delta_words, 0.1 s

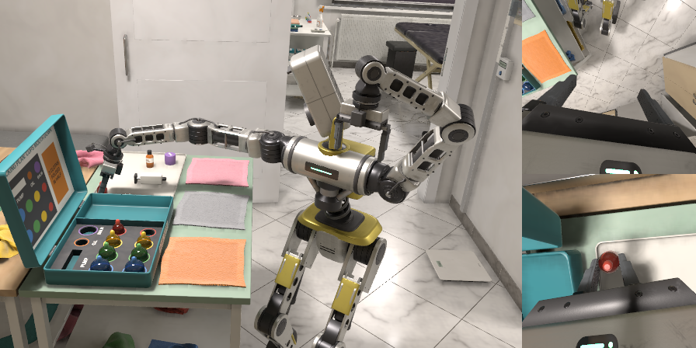R -542 911 1717, -34 94 -5, -14 0 99, 34. L 277 514 1236, 0 100 0, 82 0 -57, 110. Base. Camera 955, 2 43 90, 100 -5 0

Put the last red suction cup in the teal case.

R up 3 tipaway 0 close 3 B500500500
